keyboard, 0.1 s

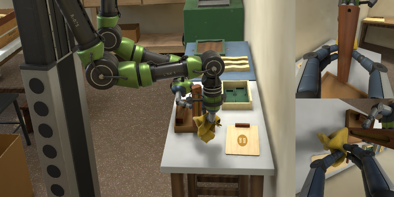R 164 687 1333, -4 78 63, -8 -63 78, 0, tips 0 -10 145, 12 4 146, -12 5 146. L 130 689 1425, 37 23 -90, -93 12 -35, 29, tips 0 24 144, 12 -22 146, -12 -22 146. Base. Camera 826, -3 42 91, 100 7 0

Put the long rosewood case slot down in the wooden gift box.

R> a6 f3 w2 k2 e3 l1 L> d6 r5 w7 i4 q1 x15
